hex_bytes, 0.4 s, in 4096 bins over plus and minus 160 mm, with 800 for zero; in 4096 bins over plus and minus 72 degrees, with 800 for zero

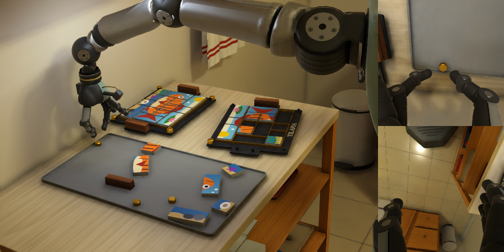R 490 575 1383, 0 100 0, -97 0 25, 126, tips 0 -75 145, 23 74 147, 0 74 147, -23 74 147. L -301 724 1459, 1 100 0, -52 1 -86, 29, tips 0 24 145, 23 -102 130, 0 -23 146, -23 -102 129. Base. Camera 1632, -3 45 89, 100 6 0

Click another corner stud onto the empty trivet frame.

8008008008008008000008008008008008008008008008008008008007C78288FC800800800C45800800800800800800800800800800800800800800800
